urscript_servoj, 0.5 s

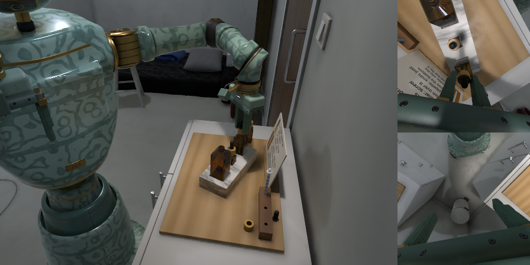R joints 137 37 -94 115 -95 115 -140, 390 -131 314, 0 0 -100, 0 100 0, 110. L joints 110 79 -97 111 129 -112 142, 438 415 144, 0 -1 -100, -96 27 0, 28. Torso joints 255. Base. Camera 881 -142 600, -62 54 -56, 66 76 0
servoj([2.3932, 0.6479, -1.6423, 2.0119, -1.6551, 2.0075, -2.4418]) # right
rq_move(0) # right
servoj([1.9277, 1.3778, -1.6868, 1.9317, 2.2550, -1.9475, 2.4830]) # left
rq_move(191) # left
set_torso([0.255])
set_base([0.000, 0.000, 0.0000])

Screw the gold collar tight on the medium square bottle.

servoj([1.9122, 1.3798, -1.6896, 1.9335, 2.2344, -1.9255, 2.4712]) # left
